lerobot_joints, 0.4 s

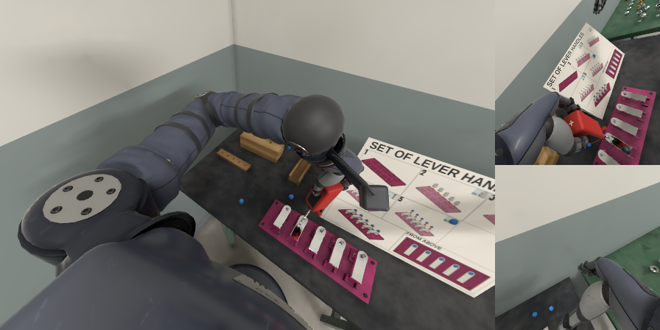R joints 52 62 -13 56 71 -71 36, 617 -614 1127, 38 57 -73, 70 -69 -17, 96, tips 15 -12 123, 21 106 124, 4 106 125, -13 107 122, -28 104 102. L joints 78 25 -63 135 62 -100 65, 372 1 1127, -1 0 -100, -83 56 1, 36, tips 13 -20 124, 24 -71 126, 7 -72 125, -10 -43 56, -22 -42 51. Torso joints 754. Base. Head 35 52. Camera 112 43 1458, 50 35 -79, 57 -82 0
{"right_j1.pos": 52.0, "right_j2.pos": 62.3, "right_j3.pos": -12.5, "right_j4.pos": 56.1, "right_j5.pos": 71.5, "right_j6.pos": -71.0, "right_j7.pos": 36.5, "right_grip.pos": 100, "right_thumb_x.pos": 15.0, "right_thumb_y.pos": -12.0, "right_thumb_z.pos": 123.1, "right_index_x.pos": 21.1, "right_index_y.pos": 105.7, "right_index_z.pos": 124.2, "right_middle_x.pos": 4.0, "right_middle_y.pos": 106.4, "right_middle_z.pos": 125.3, "right_ring_x.pos": -12.5, "right_ring_y.pos": 106.7, "right_ring_z.pos": 121.6, "right_little_x.pos": -28.1, "right_little_y.pos": 104.4, "right_little_z.pos": 102.2, "left_j1.pos": 78.0, "left_j2.pos": 24.8, "left_j3.pos": -63.0, "left_j4.pos": 135.2, "left_j5.pos": 62.5, "left_j6.pos": -99.8, "left_j7.pos": 64.9, "left_grip.pos": 37, "left_thumb_x.pos": 12.7, "left_thumb_y.pos": -20.2, "left_thumb_z.pos": 124.4, "left_index_x.pos": 24.5, "left_index_y.pos": -70.7, "left_index_z.pos": 125.5, "left_middle_x.pos": 7.2, "left_middle_y.pos": -71.6, "left_middle_z.pos": 124.9, "left_ring_x.pos": -9.9, "left_ring_y.pos": -43.0, "left_ring_z.pos": 55.6, "left_little_x.pos": -21.9, "left_little_y.pos": -41.9, "left_little_z.pos": 51.1, "t1.pos": 753.8, "forward.pos": 0.0, "left.pos": 0.0, "turn_left.pos": 0.0, "pan.pos": 35.0, "tilt.pos": 52.1}

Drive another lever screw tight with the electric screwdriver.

{"right_j1.pos": 51.9, "right_j2.pos": 62.3, "right_j3.pos": -12.5, "right_j4.pos": 56.1, "right_j5.pos": 71.5, "right_j6.pos": -71.0, "right_j7.pos": 36.5, "right_grip.pos": 100, "right_thumb_x.pos": 14.9, "right_thumb_y.pos": -12.0, "right_thumb_z.pos": 123.1, "right_index_x.pos": 21.1, "right_index_y.pos": 105.6, "right_index_z.pos": 124.2, "right_middle_x.pos": 3.9, "right_middle_y.pos": 106.3, "right_middle_z.pos": 125.3, "right_ring_x.pos": -12.6, "right_ring_y.pos": 106.7, "right_ring_z.pos": 121.6, "right_little_x.pos": -28.2, "right_little_y.pos": 104.3, "right_little_z.pos": 102.2, "left_j1.pos": 78.7, "left_j2.pos": 24.5, "left_j3.pos": -62.0, "left_j4.pos": 134.8, "left_j5.pos": 63.9, "left_j6.pos": -99.8, "left_j7.pos": 63.9, "left_grip.pos": 22, "left_thumb_x.pos": 18.6, "left_thumb_y.pos": -53.2, "left_thumb_z.pos": 113.4, "left_index_x.pos": 22.3, "left_index_y.pos": -54.4, "left_index_z.pos": 121.3, "left_middle_x.pos": 6.0, "left_middle_y.pos": -56.3, "left_middle_z.pos": 119.7, "left_ring_x.pos": -10.0, "left_ring_y.pos": -43.2, "left_ring_z.pos": 55.2, "left_little_x.pos": -21.5, "left_little_y.pos": -41.9, "left_little_z.pos": 51.2, "t1.pos": 753.9, "forward.pos": 0.0, "left.pos": 0.0, "turn_left.pos": 0.0, "pan.pos": 35.0, "tilt.pos": 52.1}
